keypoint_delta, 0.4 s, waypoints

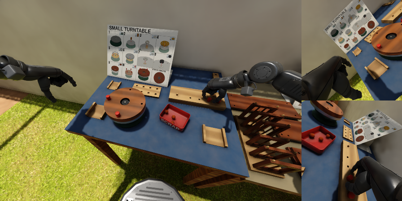R 286 416 367, 0 100 0, -76 0 65, 18, tips 15 24 124, 15 71 125, 7 43 74, -10 40 66, -22 39 59. L -358 313 324, 0 100 0, -39 0 -92, 56, tips 15 2 124, 15 -95 125, 6 -44 74, -10 -40 66, -21 -39 60. Base. Head 6 40. Camera 465, -1 76 65, 100 2 0

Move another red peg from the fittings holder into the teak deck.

R500501501495499503505499495t500505500i500495500m500500500r500500499l501500499 L500500500502500504498500496t500500500i500500500m500500500r500500500l499500499 B500500500
